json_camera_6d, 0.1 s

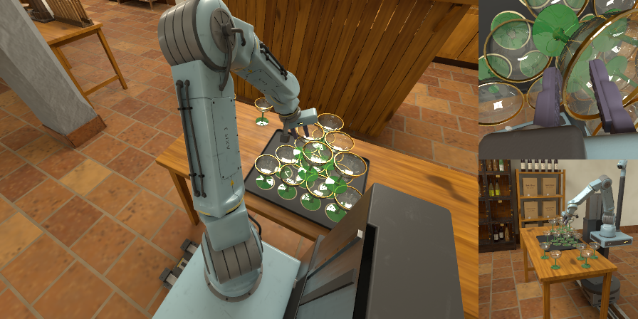R 204 -85 720, 42 61 67, 89 -16 -42, 27. Base. Camera 706, 0 -64 -76
{"arm": {"position": [0.204, -0.085, 0.720], "rotation": [0.143, -0.779, 0.611, 0.894, -0.163, -0.418], "gripper": 0.027}, "base": [0.000, 0.000, 0.000]}

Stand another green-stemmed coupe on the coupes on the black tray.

{"arm": {"position": [0.204, -0.085, 0.720], "rotation": [0.144, -0.778, 0.612, 0.894, -0.163, -0.417], "gripper": 0.027}, "base": [0.000, 0.000, 0.000]}
